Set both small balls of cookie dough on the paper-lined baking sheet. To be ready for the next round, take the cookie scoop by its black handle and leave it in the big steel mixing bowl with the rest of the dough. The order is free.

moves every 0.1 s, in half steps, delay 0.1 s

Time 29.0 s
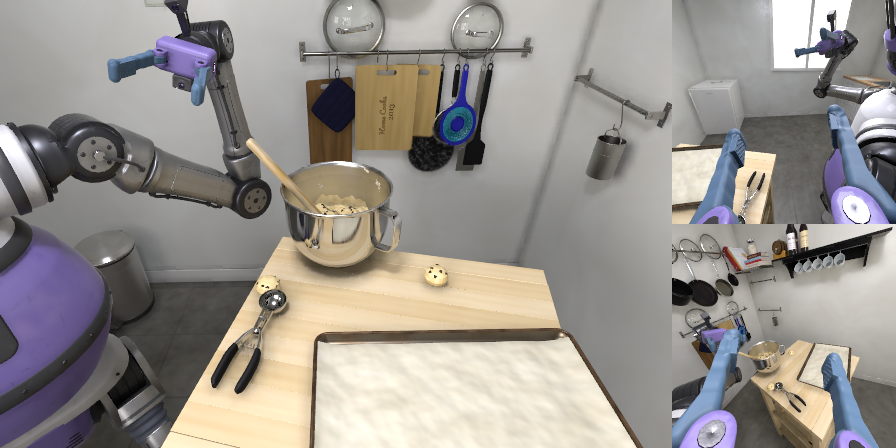C534 R413512320587507549542541419100e357572244 L438537392489507401404473509100e448613449

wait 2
L500498497501502499500
L501492490504504496500e503484514
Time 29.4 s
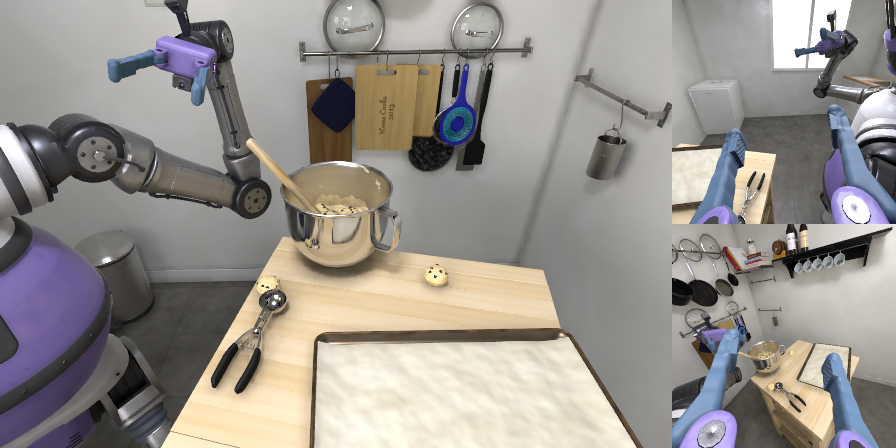C534 R413512320587507549542541419100e357572244 L438537392489508401404473509100e449613449

L501488484507506493500e503472525
L501486479507508490500e504462530
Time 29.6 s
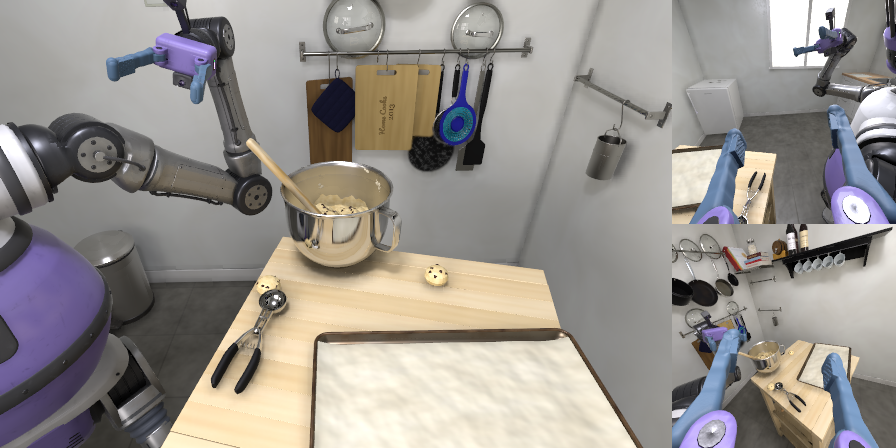C534 R413512320587507549542541419100e357572244 L439536390487510401404475510100e449610452

L504484470510510487500e507454532
L507482462513514487500e510440535
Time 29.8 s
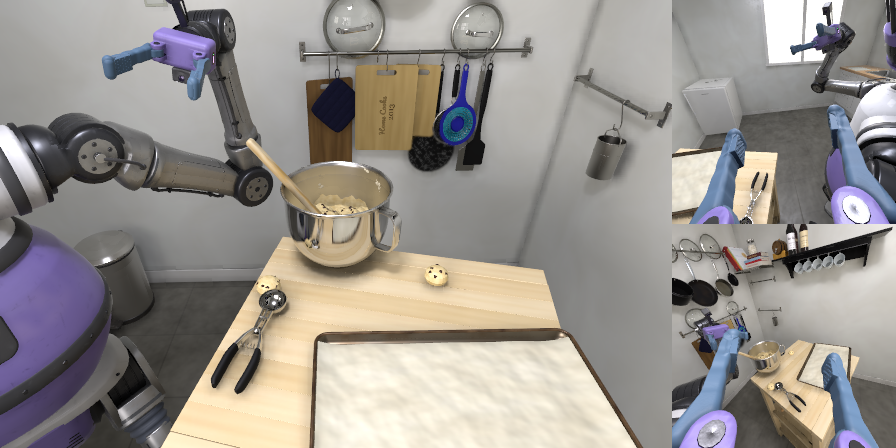C534 R413512320587507549542541419100e357572244 L439534387483515402403480513100e450604456

L507482453513516487500e510428535
L509484442513516487500e513420532
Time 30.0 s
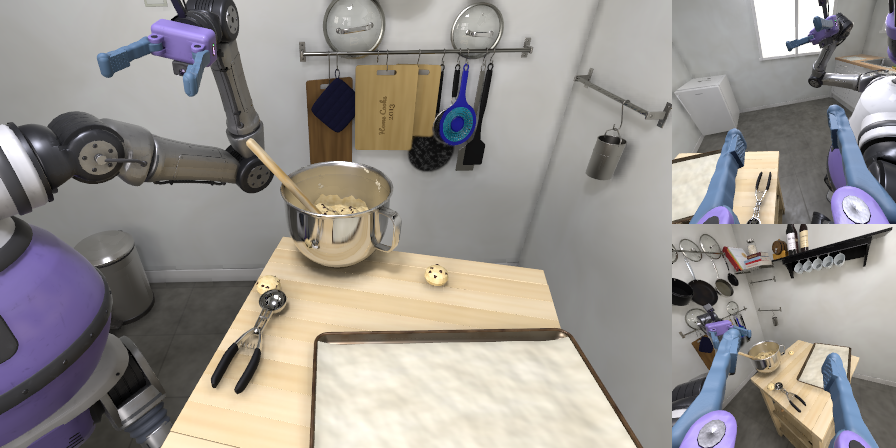C534 R413512320587507549542541419100e357572244 L440532382478521405403483519100e451596460

L512490431514518486500e517410525
L515498422514520486500e520406517
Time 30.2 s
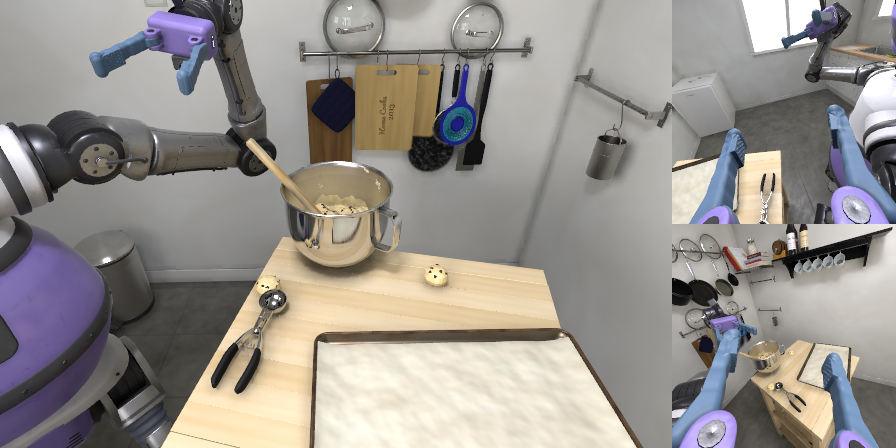C534 R413512320587507549542541419100e357572244 L441530374473527408404487525100e453586463

L516506412514518489500e523400505
L518516405515518490500e527396493
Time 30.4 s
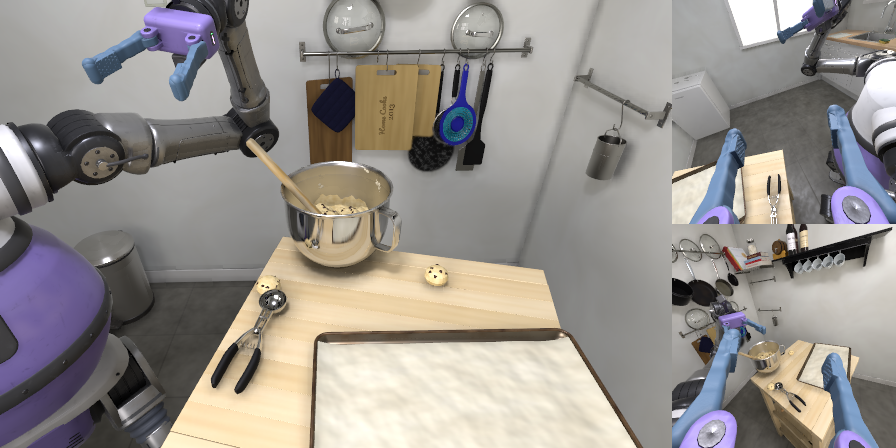C534 R413512320587507549542541419100e357572244 L443531365467534412406490531100e456575463

L518530399514518489500
L518544397513518490500
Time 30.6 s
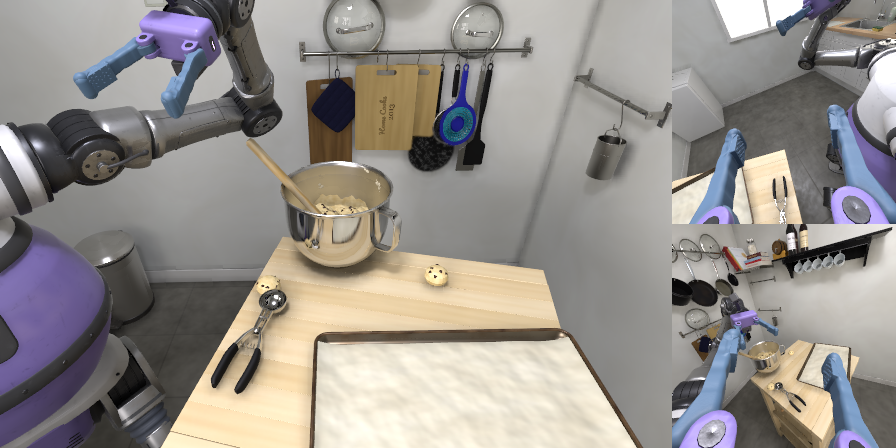C534 R413512320587507549542541419100e357572244 L445534354462541417408492538100e459563461

L518558397514516491500
L518570399513514490500e532420442
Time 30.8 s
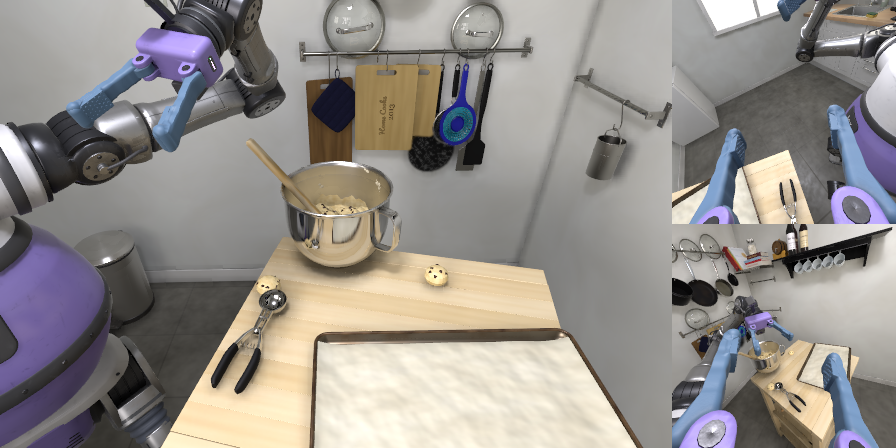C534 R413512320587507549542541419100e357572244 L447540342458546422410493544100e462552456

L513578407511514491500e532434433
L509586414511514491500e529440428
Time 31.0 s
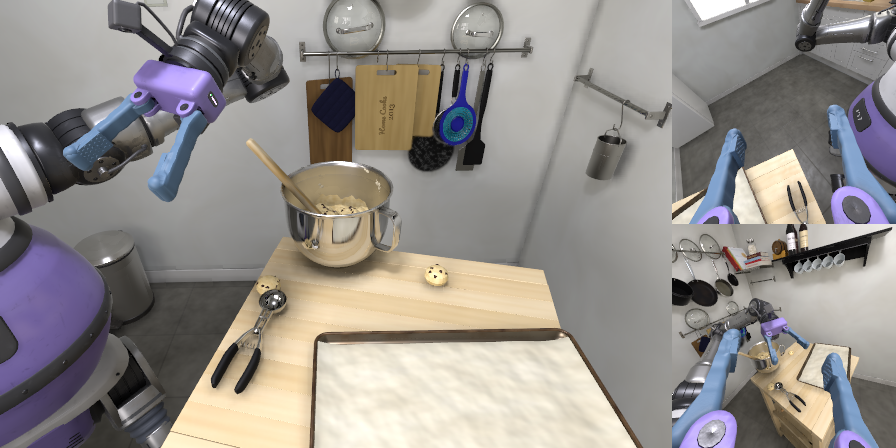C534 R413512320587507549542541419100e357572244 L448549332455551427413493549100e466544448

L505588424510512490500e525448426
L502586435508512489500e521460431
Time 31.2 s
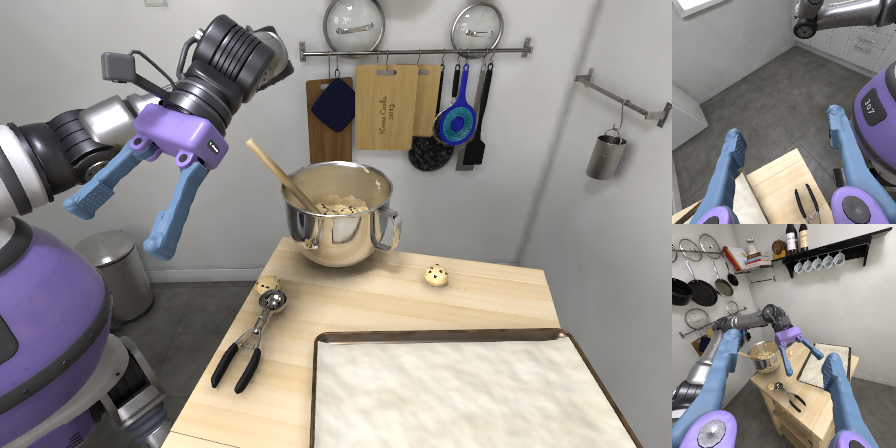C534 R413512320587507549542541419100e357572244 L448559323453556432415494553100e469538440

L502582446508510489500e518470433
L500576458508508491500e515478442
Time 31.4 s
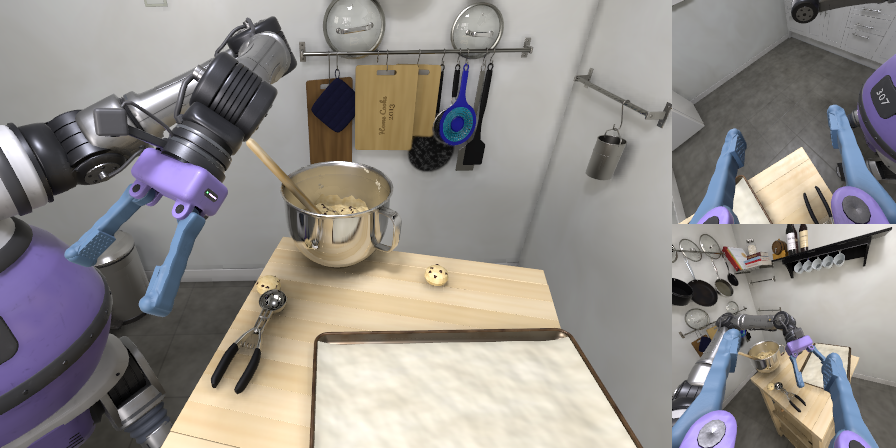C534 R413512320587507549542541419100e357572244 L449568317453560436418496557100e471535432

L498564467506508494500e511484452
L498550476503506494500e507488462
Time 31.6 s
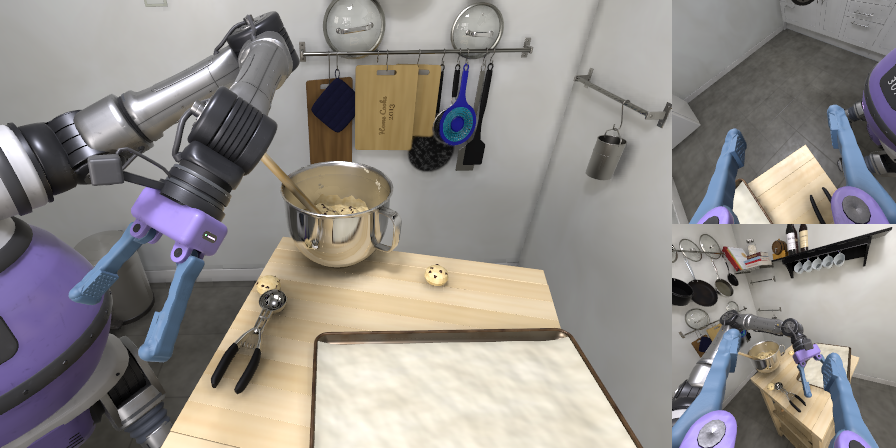C534 R413512320587507549542541419100e357572244 L448575313452563439420496559100e472533426

L498534484503504494500
L499516493
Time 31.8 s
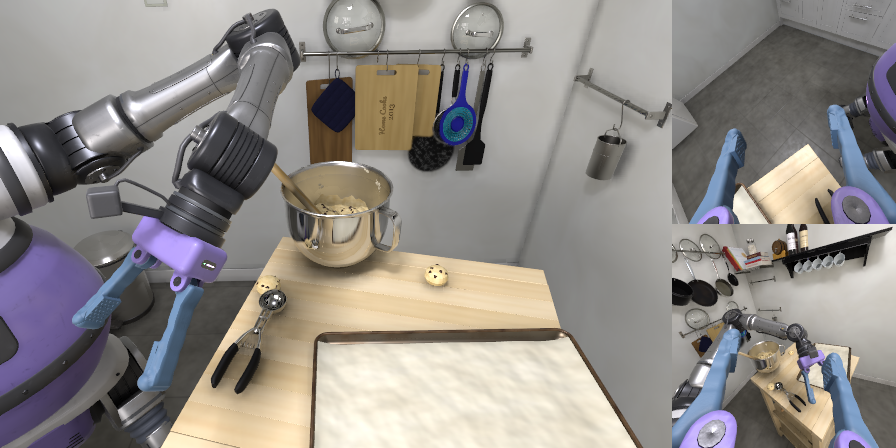C534 R413512320587507549542541419100e357572244 L448580311452565440421497561100e473532423

L500506497
hold
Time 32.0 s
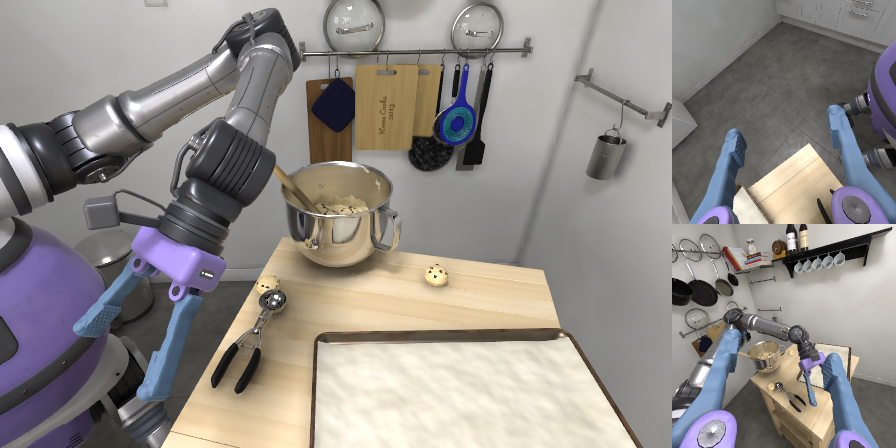C534 R413512320587507549542541419100e357572244 L448580311452565441421498561100e473532423

hold
L500502503500498500478
L504518516503494497500
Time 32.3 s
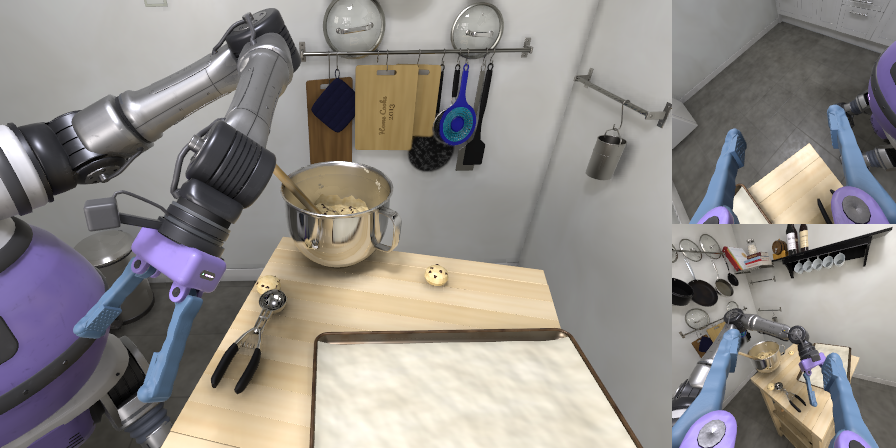C534 R413512320587507549542541419100e357572244 L448580310453565440421498561100e473532423

L512536528508488494500
L516552544513484490500
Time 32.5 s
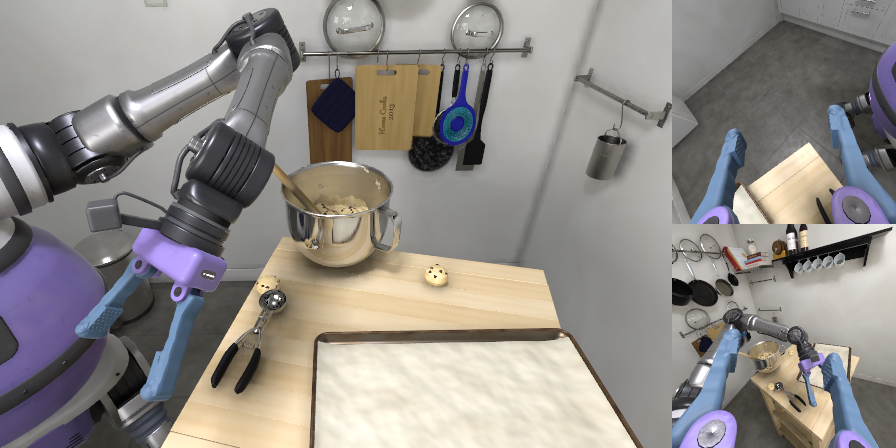C534 R413512320587507549542541419100e357572244 L449583313455567440419498558092e472532425

L520564554514482489500
L520566559515480490500
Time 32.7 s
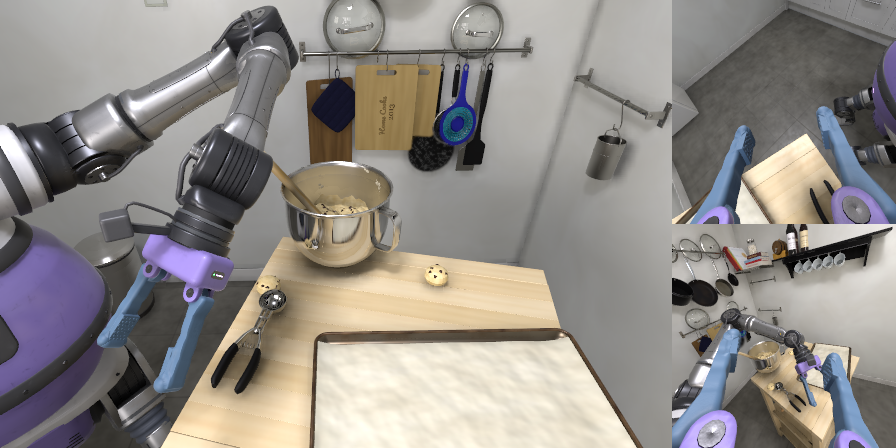C534 R413512320587507549542541419100e357572244 L451589318462571441415499553078e470531430

L522562563517482491500
L522560566518484490500
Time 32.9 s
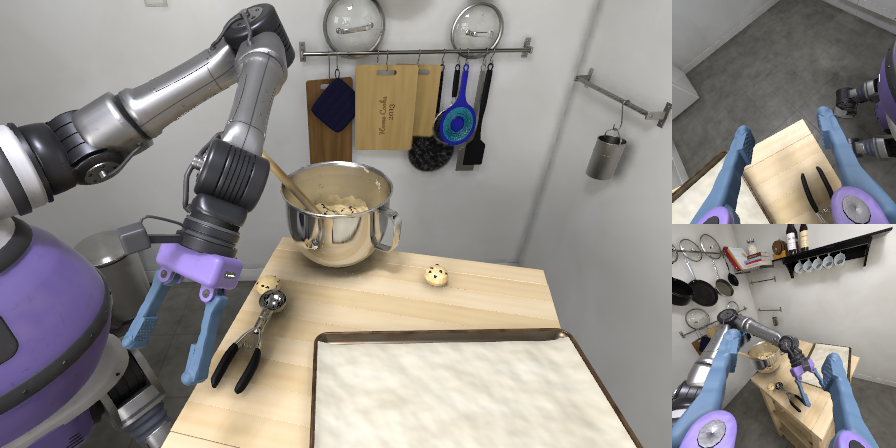C534 R413512320587507549542541419100e357572244 L453597325469576442411499546078e468531434

L523558568518484490500
L522554569517486491500
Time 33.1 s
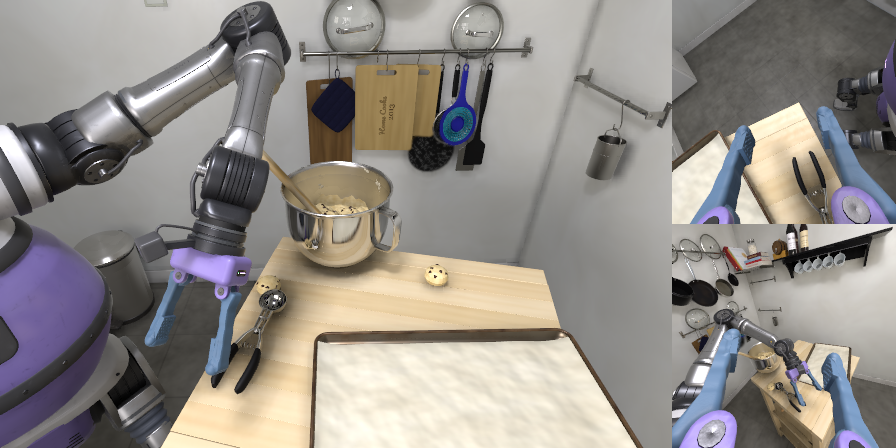C534 R413512320587507549542541419100e357572244 L456603332475580446408499540078e466530438

L522550569515486493500
L517542559514488494500
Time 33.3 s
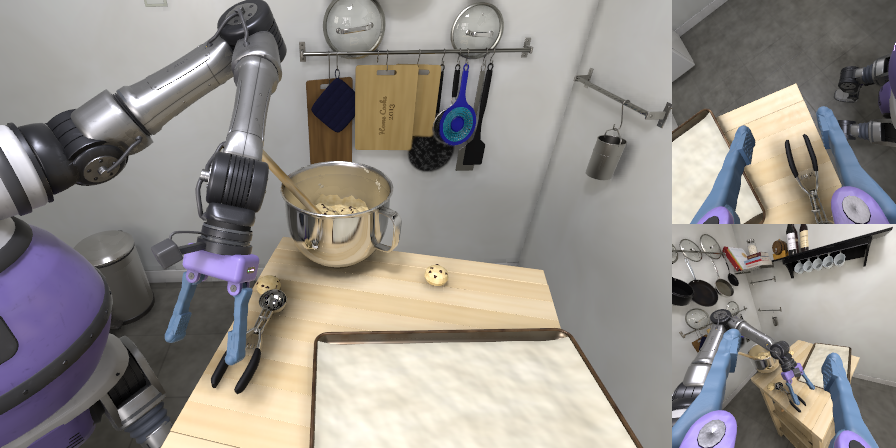C534 R413512320587507549542541419100e357572244 L458609340480584449406500535078e464531442

L513530544511492494500
L507516524
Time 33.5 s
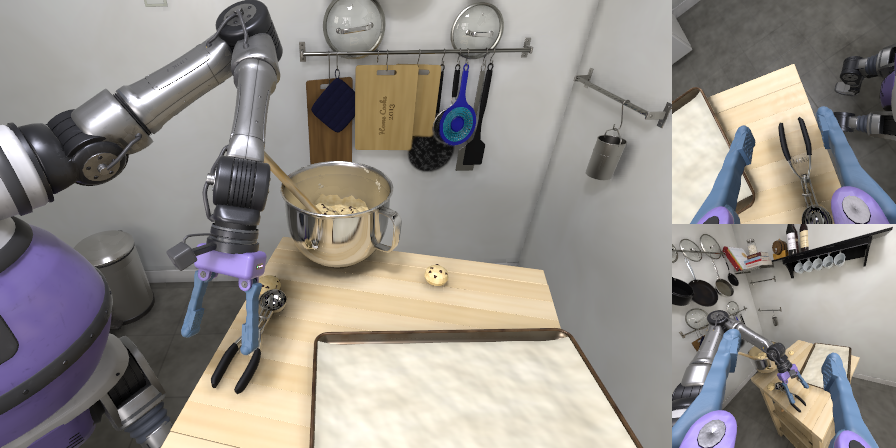C534 R413512320587507549542541419100e357572244 L460613346484586452405500531078e463531445

hold
hold
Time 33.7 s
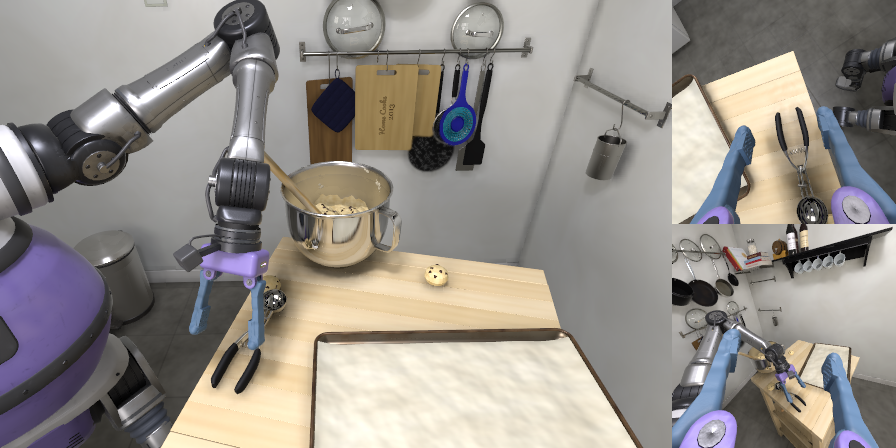C534 R413512320587507549542541419100e357572244 L461615348486587453405501530078e462531445

L500500500
L500506500
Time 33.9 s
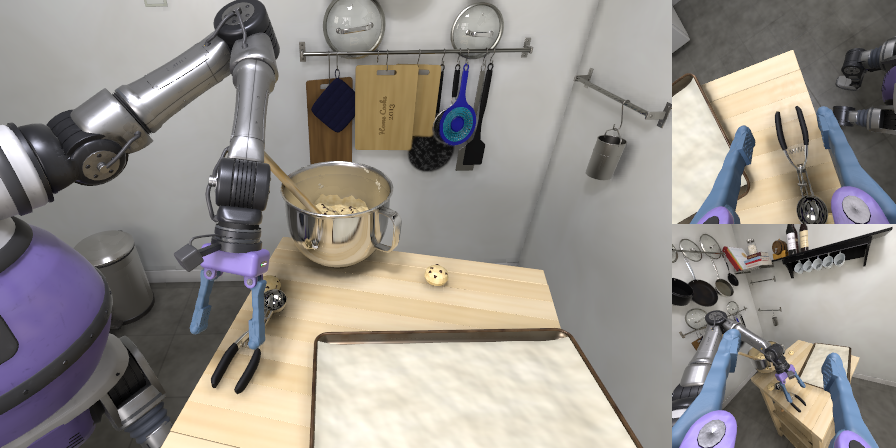C534 R413512320587507549542541419100e357572244 L461615348486587453405501531078e462531445

L500534497
L499564496
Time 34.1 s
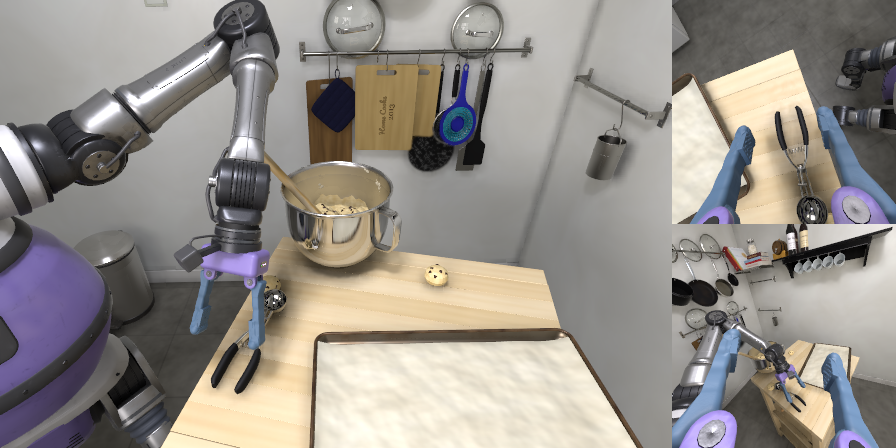C534 R413512320587507549542541419100e357572244 L461616347486587453405501531078e464531443

L499576496
L499570496500500500500
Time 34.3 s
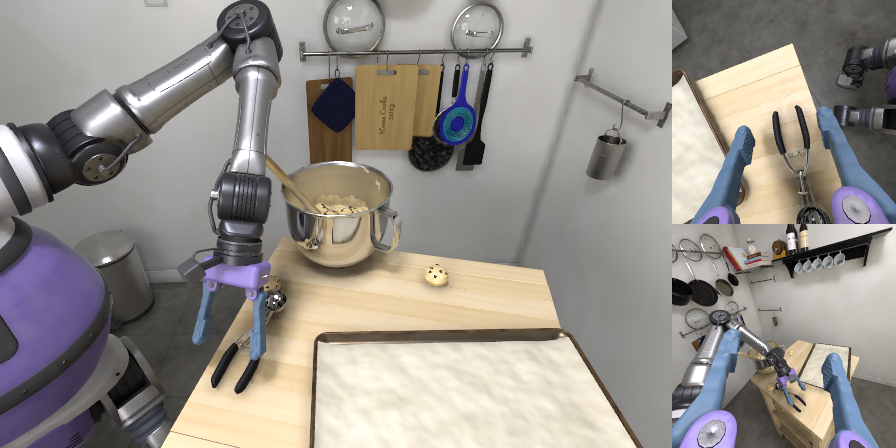C534 R413512320587507549542541419100e357572244 L460624347485587454405500531078e467532438

L499550496
L499532499
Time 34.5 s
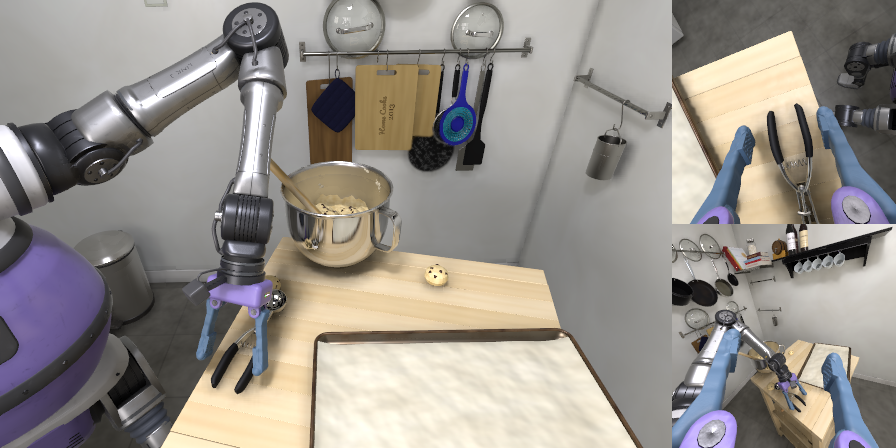C534 R413512320587507549542541419100e357572244 L460631347485587454405500531078e469532433

L500514500
L500504500
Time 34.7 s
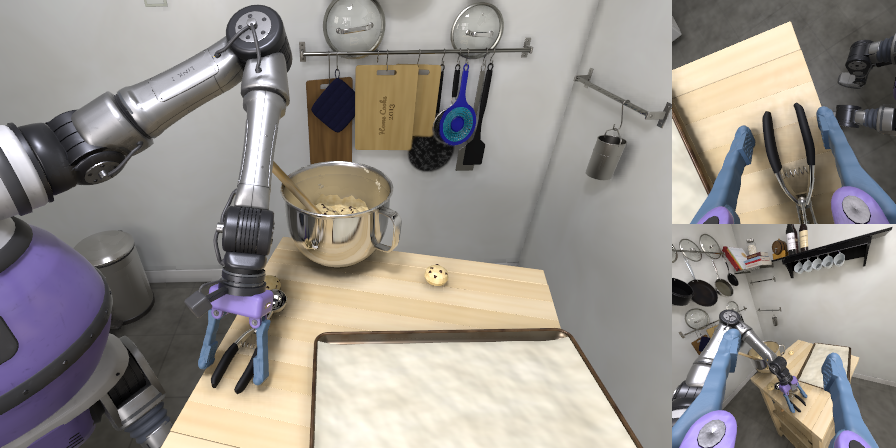C534 R413512320587507549542541419100e357572244 L460634346485587454405500531078e470533432

hold
hold
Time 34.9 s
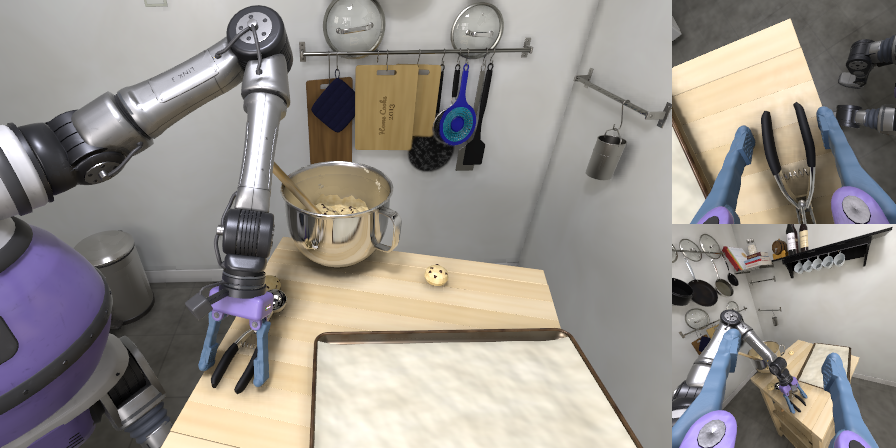C534 R413512320587507549542541419100e357572244 L460634346485587453405500531078e470532432

L500500500500500500460
L500500500500500500460
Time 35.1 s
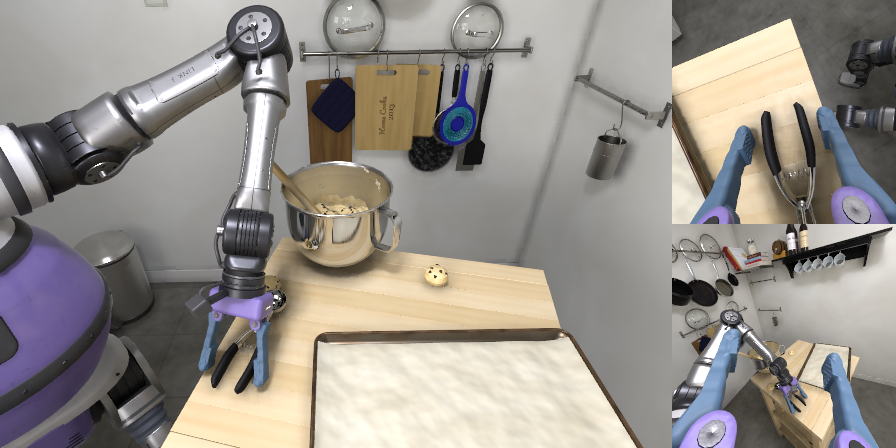C534 R413512320587507549542541419100e357572244 L460634346485587453405500531078e470532432

L500500500500500500460
L500500500500500500460
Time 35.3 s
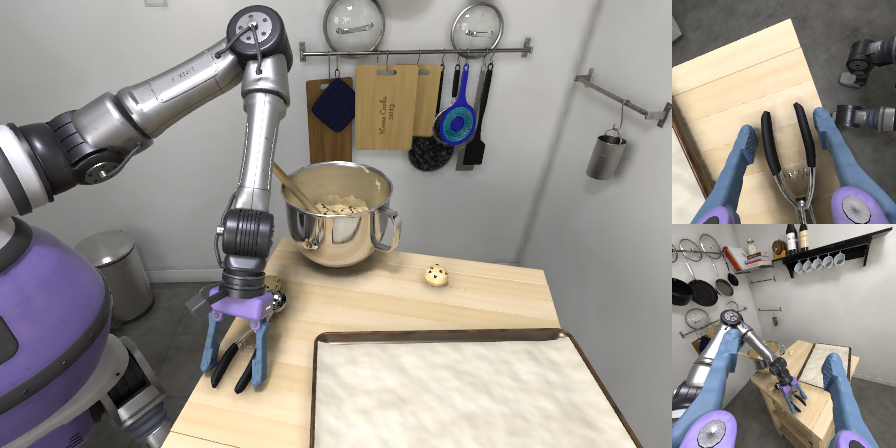C534 R413512320587507549542541419100e357572244 L460634346485587453405500531048e470532432

L501500501500500500490
L501500501500500500490
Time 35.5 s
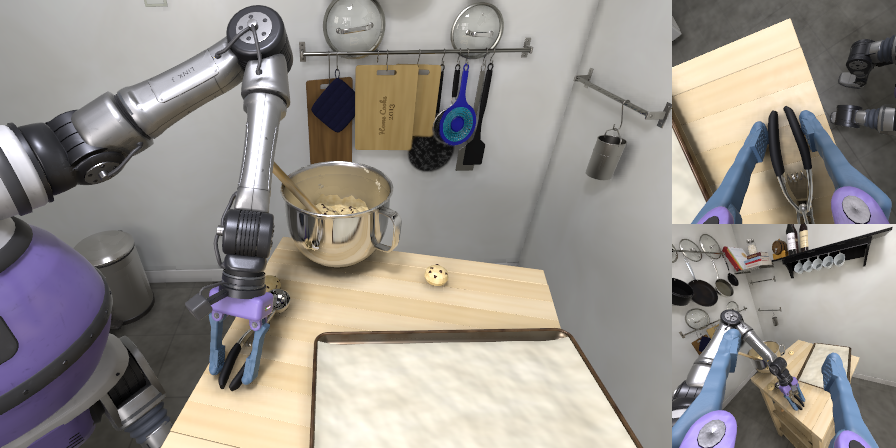C534 R413512320587507549542541419100e357572244 L460634346485587454405500531039e470533432

hold
hold
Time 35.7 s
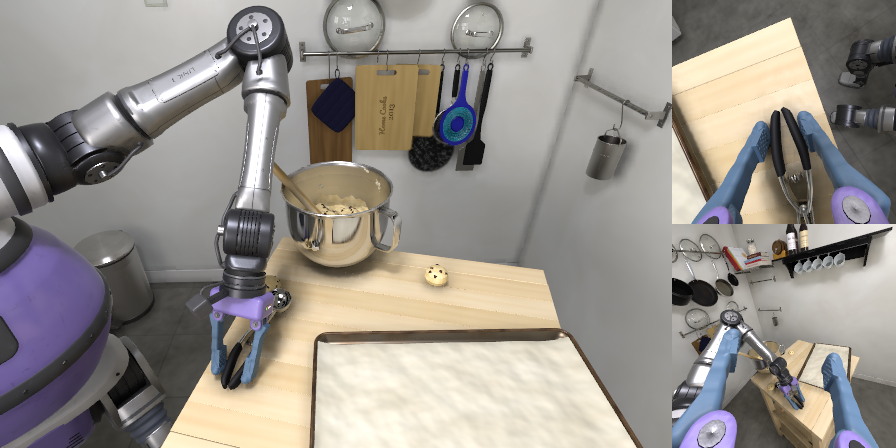C534 R413512320587507549542541419100e357572244 L460634347485587453405500531036e470533432

hold
L499498499500500500493
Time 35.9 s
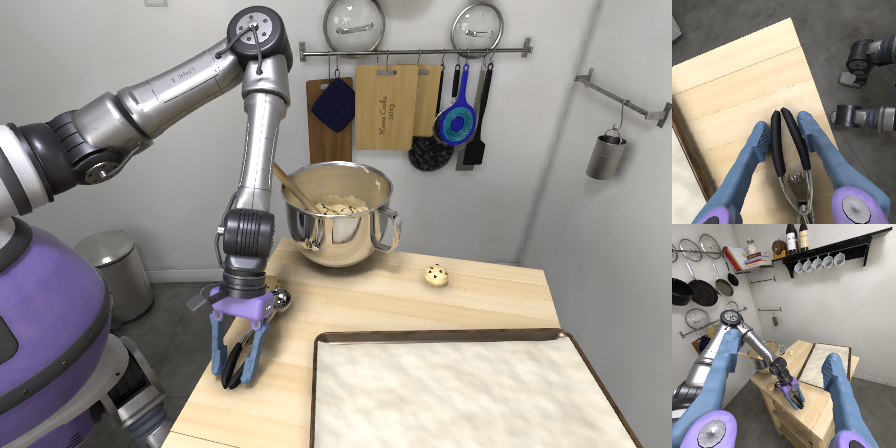C534 R413512320587507549542541419100e357572244 L460634346485587453405500531034e470533432

hold
hold
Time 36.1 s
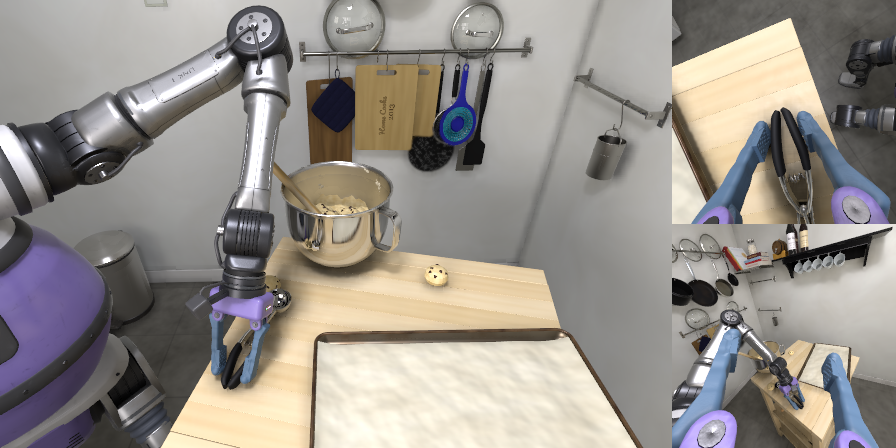C534 R413512320587507549542541419100e357572244 L460634346485587453405500531033e470533432

hold
L501478501
L501456501
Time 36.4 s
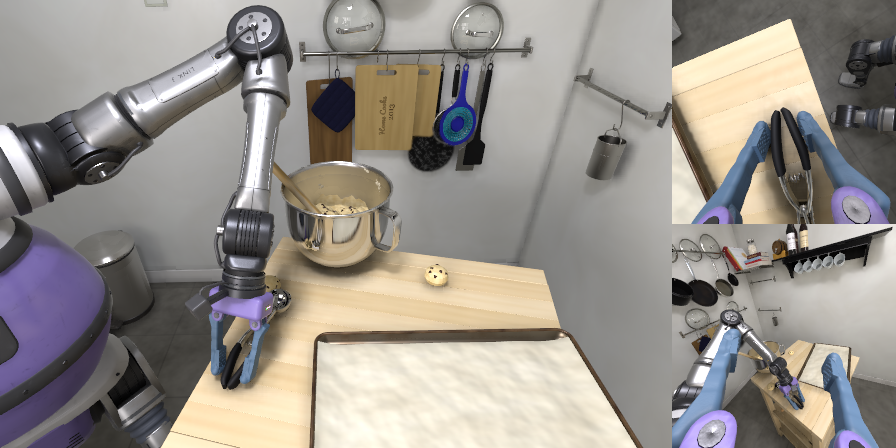C534 R413512320587507549542541419100e357572244 L460634346485587454405500531033e469532433

L501434504
L504418507497500500500
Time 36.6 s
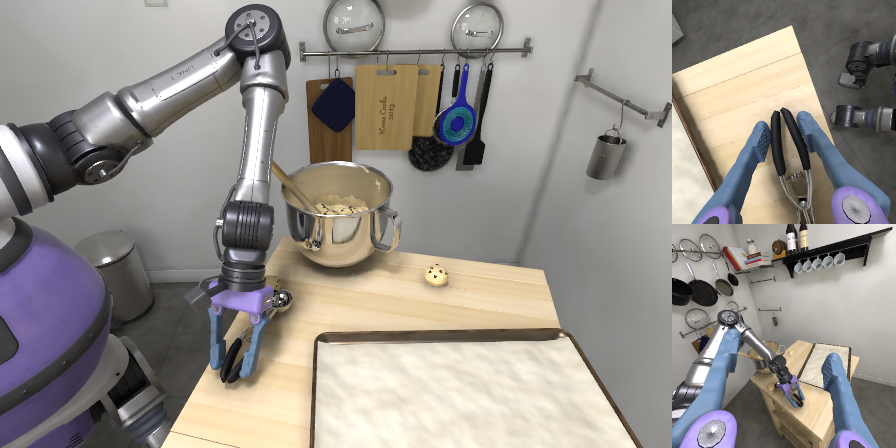C534 R413512320587507549542541419100e357572244 L460628347485587453405500530033e467532439

L506410508494502500500
L507410513494502500500
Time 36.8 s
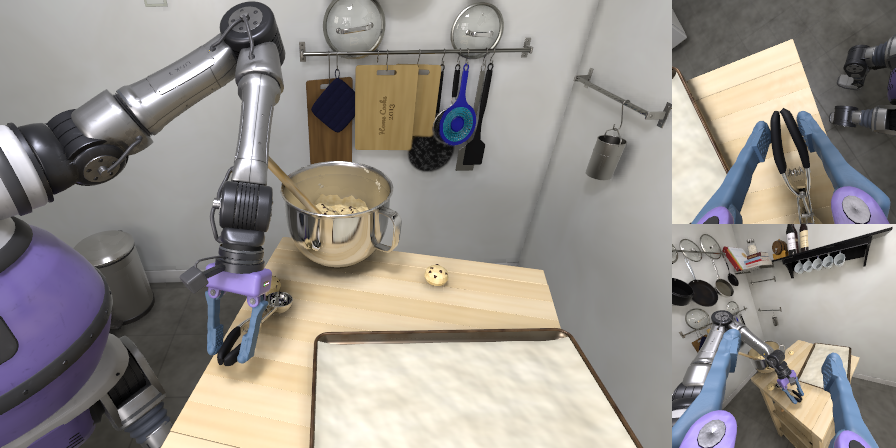C534 R413512320587507549542541419100e357572244 L461618347486586452405501530033e463533447

L507412515494502500500
L509412517494500500500
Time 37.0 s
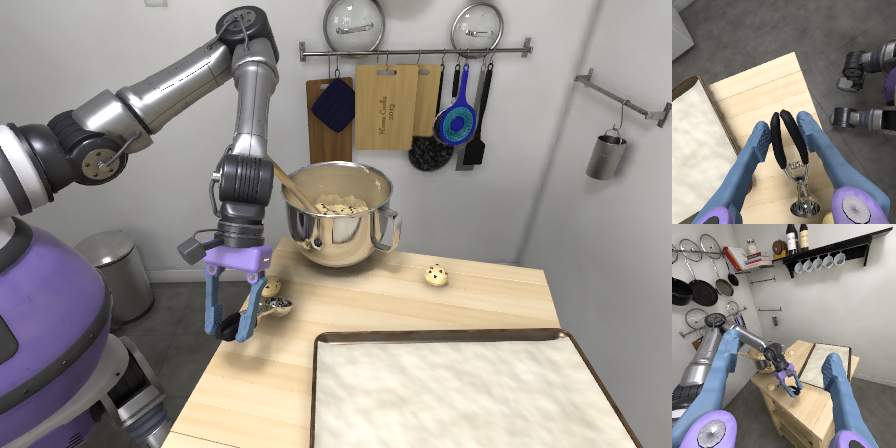C534 R413512320587507549542541419100e357572244 L462608349485585450405502531033e459536453

L513414518493500499500
L514416520493502499500e471508536
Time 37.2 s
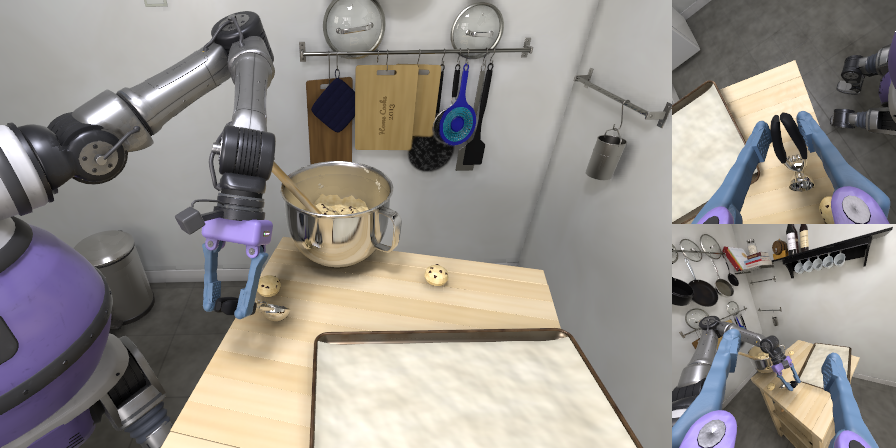C534 R413512320587507549542541419100e357572244 L463599351485584448405503531033e455538458

L514430520492502500500e473506527
L513448518494502500500
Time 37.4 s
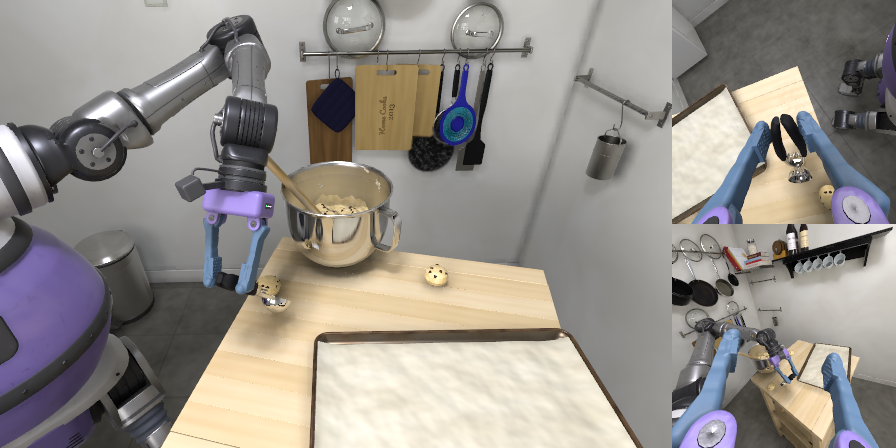C534 R413512320587507549542541419100e357572244 L464590353485582445405504532033e452538462

L509472511497502500500
L503490503
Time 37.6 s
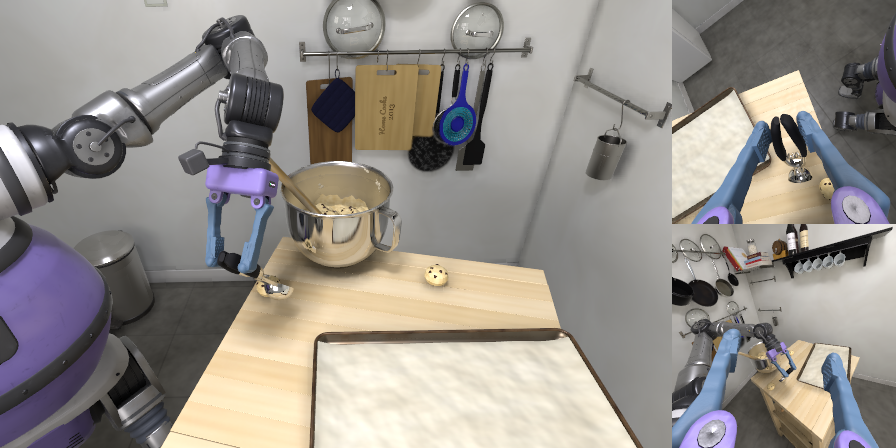C534 R413512320587507549542541419100e357572244 L466585355485581443406505532033e451539463

hold
hold
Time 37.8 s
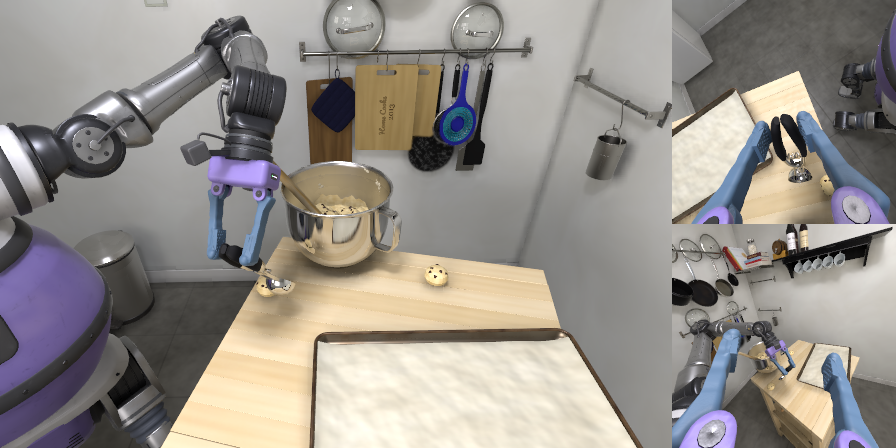C534 R413512320587507549542541419100e357572244 L466585355484581443406505533033e451539463

hold
R500492500e500492500 L500492500e499492501
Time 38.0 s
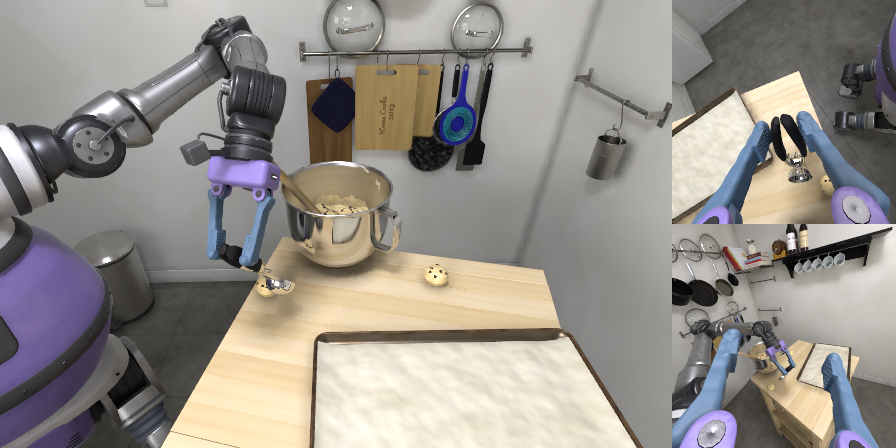C534 R413512320587507549542541419100e357572244 L466585355485581443406505533033e451539463

R500478500e500478500 L500478500e499478501
R499464501e500464500 L501462501e499466501
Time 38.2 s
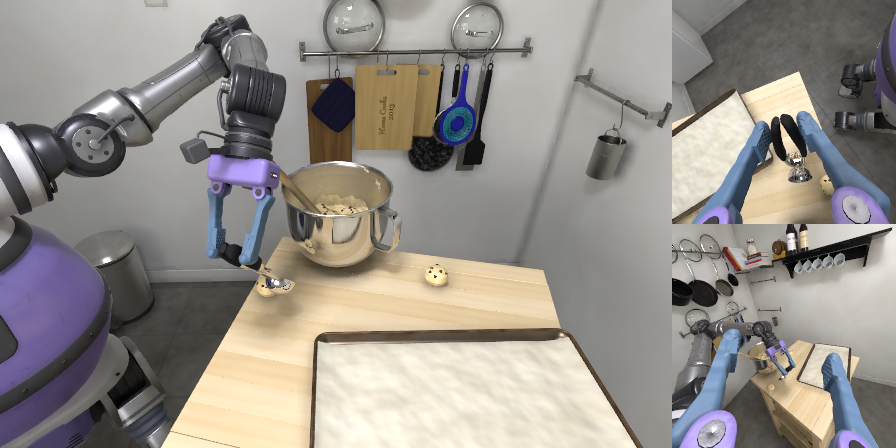C534 R413510320587507549542541419100e357570244 L466582355485581443406505533033e451537463

R499452501e501454501 L500452500e499460501
R500456500e501456501 L500456500e499462501
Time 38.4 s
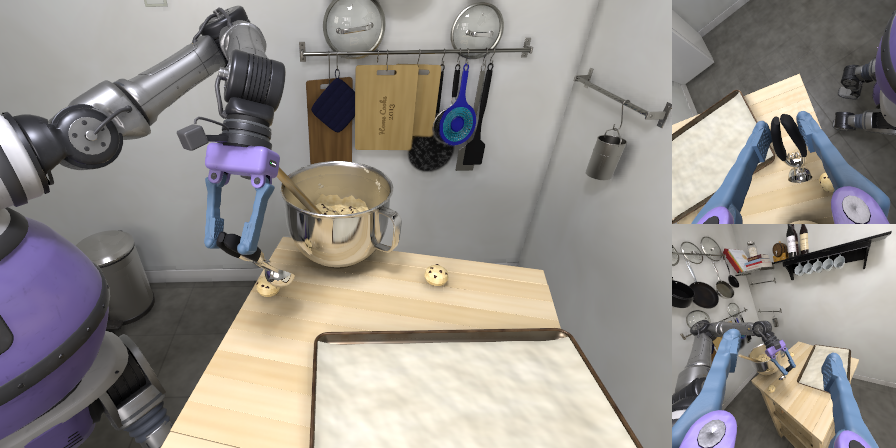C534 R413505320587507549542541419100e358564244 L466577355485581443406505533033e451532463

R500464500e500466500 L500464500e499466501
R501468499e500470500 L500468500e499468501
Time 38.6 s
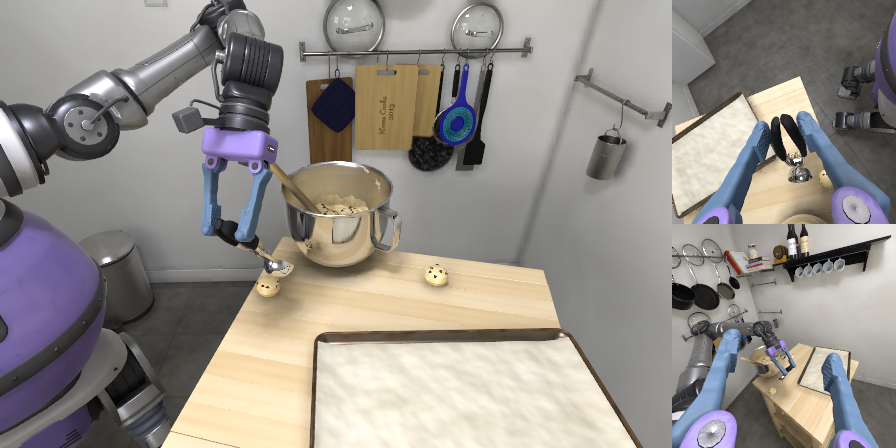C534 R413501320587507549542541419100e358560244 L466573355485581443406505533033e451528463

R500468500e500470500 L500468500e499468501
R500468500e500470500 L500468500e500470503
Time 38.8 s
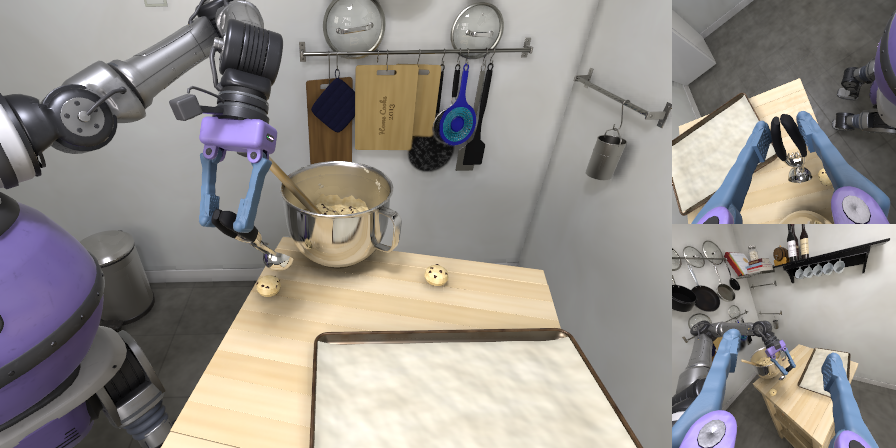C534 R413497320587507549542541419100e358557244 L466570355485581443406505533033e451525463

R500470500e499470499 L500468500e500468503
R500468500e499468499 L500468500e499466501
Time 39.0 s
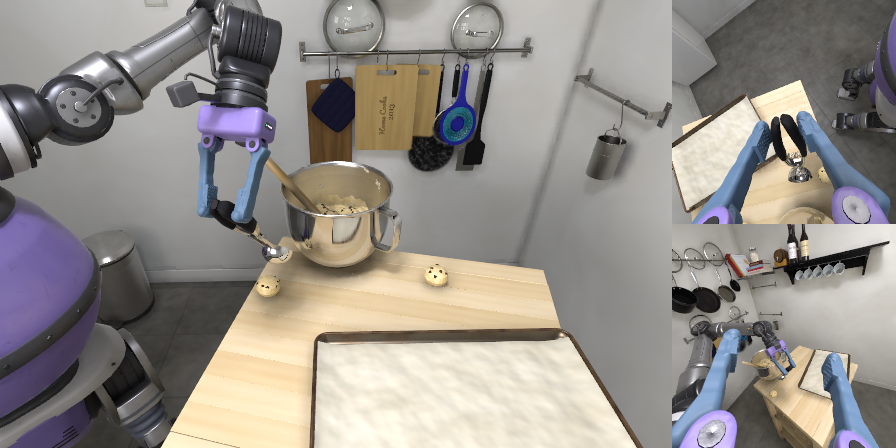C534 R413494320587507549542541419100e358553244 L466566355485581443406505533033e451521463

R499470499e500470500 L500470500e499468501
R499470499e500470500 L500468500e500470503
